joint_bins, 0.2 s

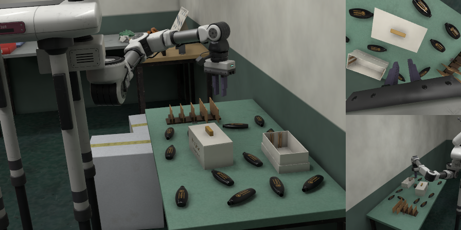R joints -72 101 73 116 72 99 94, 643 84 232, 0 -1 -100, -62 78 -1, 24. Torso joints 643. Base. Camera 305 -1492 708, 9 94 -33, 99 -12 -6

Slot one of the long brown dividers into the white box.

112 122 137 118 139 127 130 56 128 128 128 128
